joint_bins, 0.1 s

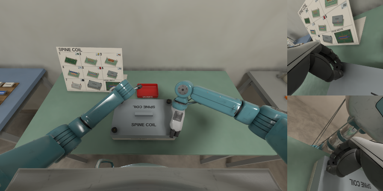R joints 49 33 -72 93 90 -94 -105, 306 -150 105, 0 -1 -100, -94 34 0, 20, tips 17 29 124, 24 63 125, 7 64 125. L joints 33 10 -47 87 -9 -102 87, 485 146 105, 0 1 -100, -67 -74 -1, 20, tips 14 -29 124, 24 -63 126, 6 -64 126. Torso joints 459. Base. Head 0 53. Camera 102 0 667, 60 0 -80, 0 -100 0

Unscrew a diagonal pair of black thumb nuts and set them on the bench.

125 131 131 130 128 133 136 57 128 127 128 128 129 128 128 129 128 127 133 126 133 131 134 121 57 128 129 128 128 127 128 128 127 128 128 128 128 128 128 128
